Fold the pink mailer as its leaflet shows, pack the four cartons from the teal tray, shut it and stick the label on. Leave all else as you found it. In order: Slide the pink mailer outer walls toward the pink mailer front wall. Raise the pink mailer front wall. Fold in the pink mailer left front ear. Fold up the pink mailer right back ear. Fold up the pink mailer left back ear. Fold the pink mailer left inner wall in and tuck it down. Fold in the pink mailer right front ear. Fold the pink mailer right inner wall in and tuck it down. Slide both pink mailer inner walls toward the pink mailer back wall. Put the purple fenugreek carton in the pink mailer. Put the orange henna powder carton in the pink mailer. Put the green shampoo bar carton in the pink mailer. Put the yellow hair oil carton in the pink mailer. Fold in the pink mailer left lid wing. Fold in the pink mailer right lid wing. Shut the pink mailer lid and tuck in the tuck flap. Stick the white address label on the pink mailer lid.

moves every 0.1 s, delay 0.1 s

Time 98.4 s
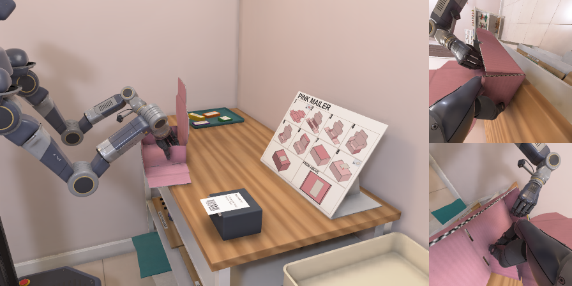C522 R458631550546587518461501592000t531536621i521549625m505541621r488549622l473551609e393628491 L444634600562576518473499596003t513453622i520435624m505435624r488434622l473434609e344629601

R496498500503507488500t493491502i500516500m500514502r500512500l500514500
R496498500503507489500t489479503i500526499m500524504r500522500l500518500
R497497500504507489500t487470503i500531498m500532504r500524500l500525500 Lm500509496l500501500
R497497504502505492500t491474501i500525499m499530502r500524500l498523500
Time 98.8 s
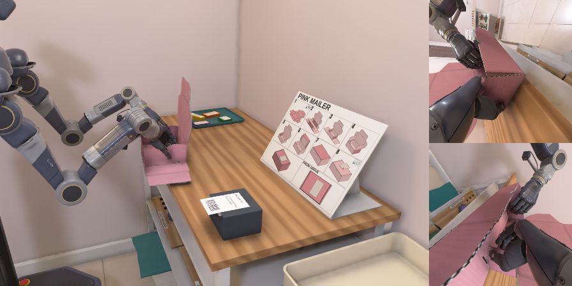C522 R457629550563576517472502596036t521518624i521572625m505564625r488569622l473570610e384634487 L444634600563576518474499596003t514453622i521435624m505435624r487435621l473435609e344629601

R497497509500501497500t495485500r500516500l500518500
R498496516497497499500i500505501m499511500r500510500
R498496521495494499500
R501498522494493498500t499500500 L500513499
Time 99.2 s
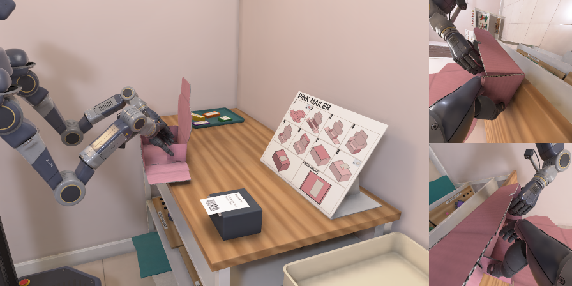C522 R456628556565574516469506595068t516502624i521586626m504585625r488585622l473588610e386632489 L444634600563576518474499596003t514453622i521435624m504435624r487435621l473435609e344629601

R504501520494493498500
R510503519495494499500
R517504520496495499500t498501501
R515502514497496499500t498502501
